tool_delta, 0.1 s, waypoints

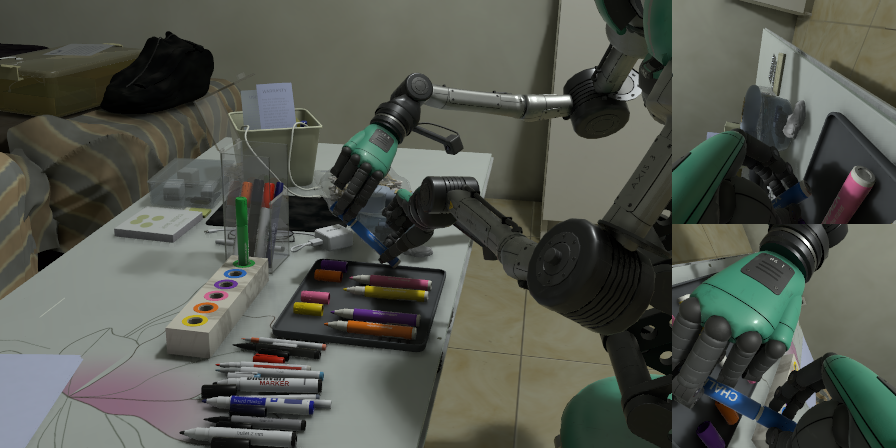R 14 454 1289, -55 83 -6, -12 -15 -98, 12, tips 15 33 125, 24 60 126, 6 60 125, -10 43 56, -22 42 51. L 83 518 1272, -59 75 30, -33 11 -94, 12, tips 14 -33 124, 24 -60 125, 6 -60 125, -10 -43 56, -22 -42 51. Base. Camera 1016, 0 35 94, 100 0 0

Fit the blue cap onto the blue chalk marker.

R501501493500481497488t503518494i498490496m500493497r500499500l500500500 L498502509499480503488t502484495i498509497m500509496r500501500l501500500 B500500500
